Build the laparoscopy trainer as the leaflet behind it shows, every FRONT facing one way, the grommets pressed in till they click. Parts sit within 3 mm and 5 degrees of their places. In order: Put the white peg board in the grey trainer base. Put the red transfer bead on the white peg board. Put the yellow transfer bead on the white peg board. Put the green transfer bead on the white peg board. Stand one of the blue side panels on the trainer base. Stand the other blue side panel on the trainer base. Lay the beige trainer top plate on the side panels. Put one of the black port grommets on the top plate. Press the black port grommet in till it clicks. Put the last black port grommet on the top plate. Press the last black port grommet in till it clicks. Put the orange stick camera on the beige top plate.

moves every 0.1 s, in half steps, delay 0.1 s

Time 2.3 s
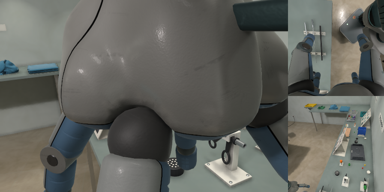C517 R500531280500600500405500531160t500407658i593500658m500593658r407500658e470475218

hold
R500494500
R500480500e502482499
R500466500e496464501
R500460500e496456501
R500468500e498466501
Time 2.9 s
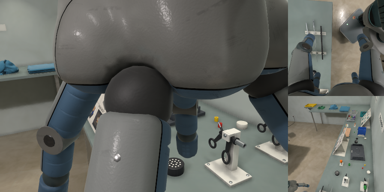C517 R500526280500600500405500530160t500407658i593500658m500593658r407500658e471469218

R499482498e500484500
hold
hold
hold
hold
B502500502
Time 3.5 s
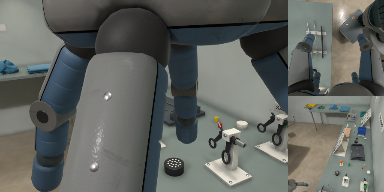C517 R500523280500600500405500530160t500407658i593500658m500593658r407500658e470467218

B509500509
B518500520
R500502506 B528501532
B536501542
B544502549
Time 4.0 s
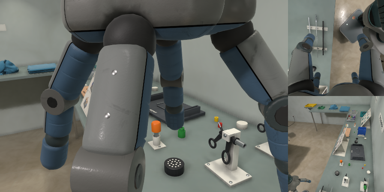C517 R497523294500600500403500524160t500407658i593500658m500593658r407500658e473467233

B552503556
B558503562
B562504566
R498500500 B565504570
B568505573
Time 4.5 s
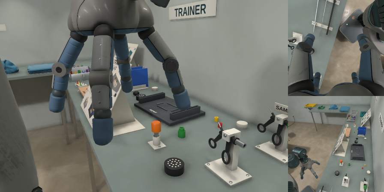C517 R482524337500600500400500501160t500407658i593500658m500593658r407500658e472467274

R498500502 B569505573
B568505573
B566504569
B562504566
B558504562
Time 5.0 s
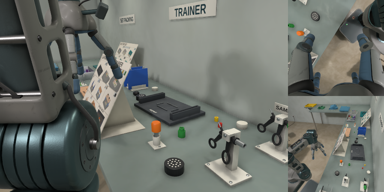C517 R451524383500600500404500474160t500407658i593500658m500593658r407500658e459467319

B552503556
B545503546
B537502539
B528502529
B519501519
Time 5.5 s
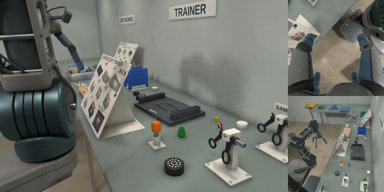C517 R425524407500600500410500456160t500407658i593500658m500593658r407500658e446467342

R503498497 B510501509
hold
R504500497
hold
hold
